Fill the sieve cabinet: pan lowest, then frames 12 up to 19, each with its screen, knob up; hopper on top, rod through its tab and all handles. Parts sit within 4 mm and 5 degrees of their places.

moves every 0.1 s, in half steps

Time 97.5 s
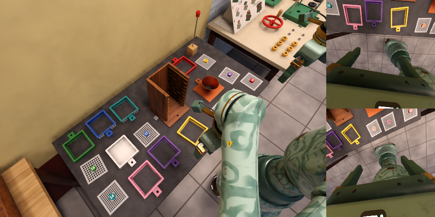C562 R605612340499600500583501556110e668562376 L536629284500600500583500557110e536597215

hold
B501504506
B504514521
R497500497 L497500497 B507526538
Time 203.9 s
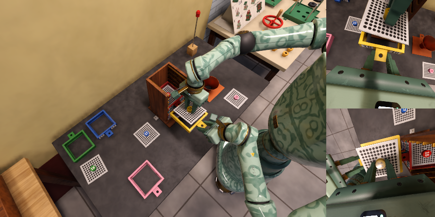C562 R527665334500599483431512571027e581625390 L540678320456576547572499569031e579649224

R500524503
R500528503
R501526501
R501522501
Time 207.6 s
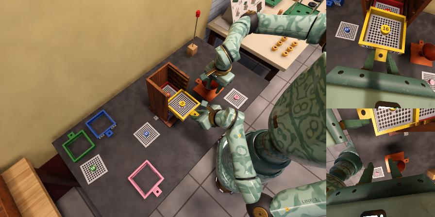C562 R555666362500600501431499572043e594624421 L534682337454576546571501570031e574653242

L458498542
L443500556e474482560
L439500563
L441500560500500500510
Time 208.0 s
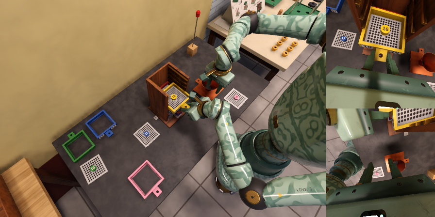C562 R555666362500600501431499572043e594624421 L523682348454576546571500570031e569650254

L453500547
L466500534500500503511
L482500516
L496498504
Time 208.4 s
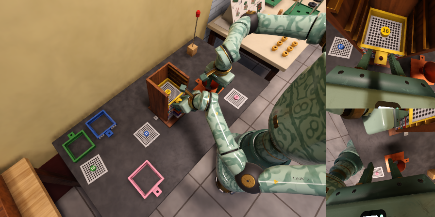C562 R555666361500600501431499572043e594624421 L515682355454576546571501570050e568647263

L501492499
L510484490
L520474481
L528468474
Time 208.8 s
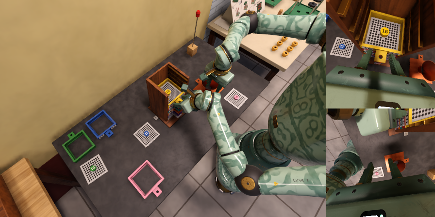C562 R555666362500600501431500572043e594624421 L517679353454576546571501570050e567647260

L523472475
L516480482
L510490490
hold
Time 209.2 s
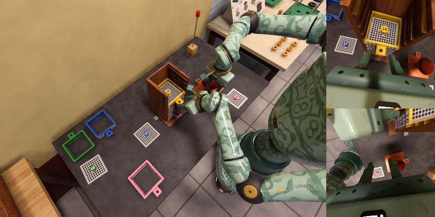C562 R555666362500600501431500572043e594624421 L521675349454576546572501570050e567647256

hold
hold
L493500487499492499500
L486502467497484497500
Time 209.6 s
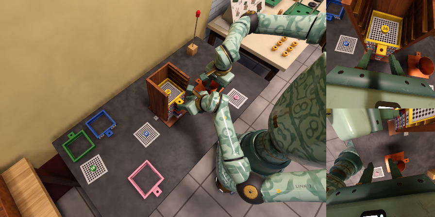C562 R555666362500600501431500572043e594624421 L521675348453576545570501571050e567647255

L475508444495476494500
L468512428493470493504
L464516421493466490500e497492473
L466520422493466487500
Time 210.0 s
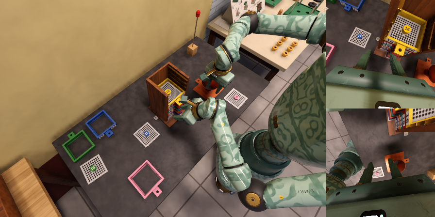C562 R555666362500600501431500572043e594624421 L514678334450580532554501584054e568647250

L467526424493466487500
L471532428493466484500
L472534433493468484500
L475536438495470483500
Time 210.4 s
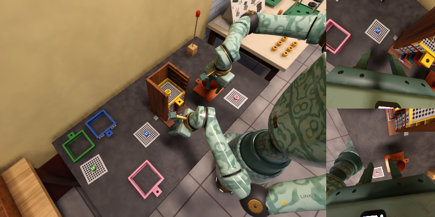C562 R555666362500600501431500572043e594624421 L508683321452586518534500594054e568646247

L480532453495476486500
L488522470496484490500
L495510486
hold
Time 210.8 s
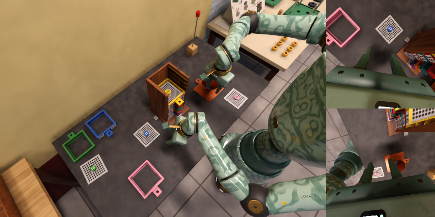C562 R555666362500600501431500572043e594624421 L504689312459591508519500598054e568646247

hold
hold
B501502499
B503507495
B505514489
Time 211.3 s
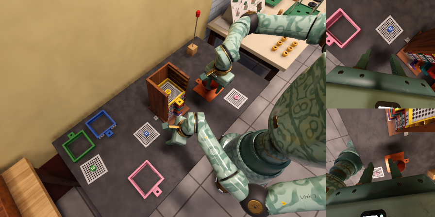C562 R555666362500600501431500573043e594624420 L504689312458591508520500598054e567646247

B508523483
B512530478
B515537473
B518543469
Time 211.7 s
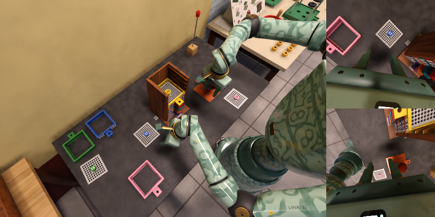C562 R552666357500600501435499576043e593624413 L498689310459591510525500597054e556646241

B520549464
B522554460
B524558457
B526562455
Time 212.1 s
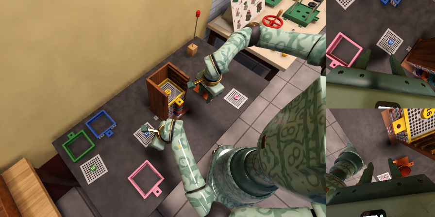C562 R543666348500600501446499584043e591624400 L483689308461591516537500593054e534646234

B527564453
B527565451
B528566451
R501498501 B528566451
